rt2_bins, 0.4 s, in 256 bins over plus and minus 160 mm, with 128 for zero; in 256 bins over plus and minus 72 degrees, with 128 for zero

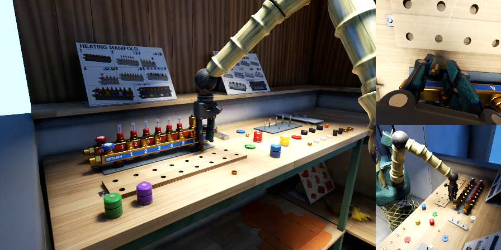R 537 -585 948, 0 0 -100, 90 43 0, 31. Base. Camera 555 281 1218, 6 -97 -25, -100 -6 0

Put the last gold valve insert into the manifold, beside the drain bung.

0 130 125 113 128 127 128 184 128 128 128
